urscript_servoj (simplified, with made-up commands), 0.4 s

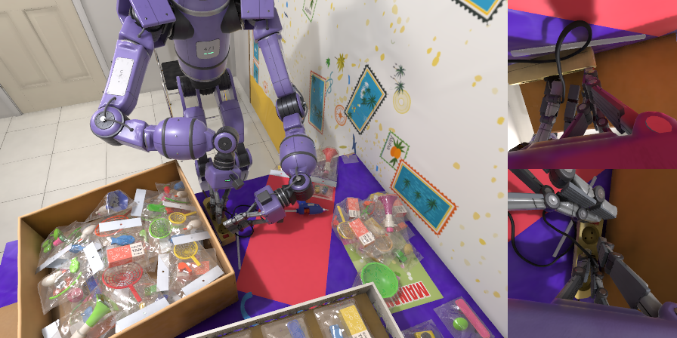R joints 76 46 -60 103 -144 97 62, 605 -118 789, 36 -27 -89, 6 -95 31, 7. L joints 63 19 -15 55 -83 66 93, 671 -92 796, 8 -95 -31, 100 8 0, 0. Torso joints 419. Camera 1124 -165 1568, -63 21 -75, 32 95 -1
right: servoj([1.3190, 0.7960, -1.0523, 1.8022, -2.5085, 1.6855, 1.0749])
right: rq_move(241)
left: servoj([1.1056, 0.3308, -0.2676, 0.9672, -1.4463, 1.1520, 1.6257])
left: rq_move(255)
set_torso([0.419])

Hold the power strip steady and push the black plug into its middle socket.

right: servoj([1.3192, 0.7961, -1.0522, 1.7988, -2.5087, 1.6822, 1.0729])
right: rq_move(182)
left: servoj([1.1078, 0.3269, -0.2708, 0.9488, -1.4509, 1.1516, 1.6170])
